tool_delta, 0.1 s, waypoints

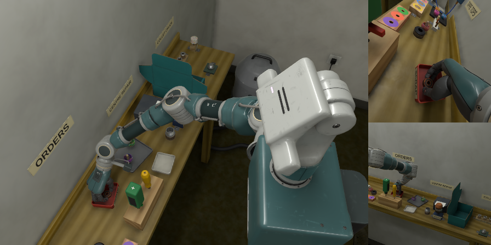R -303 1164 512, 9 100 2, -56 6 -83, 24, tips 15 26 125, 24 64 125, 6 67 124, -10 43 56, -22 42 51. Base. Camera 1185, 0 81 59, 100 0 0

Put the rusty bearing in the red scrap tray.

R500500502500500500502t500499500i500503500m500502500r500500500l501499501 B500500500
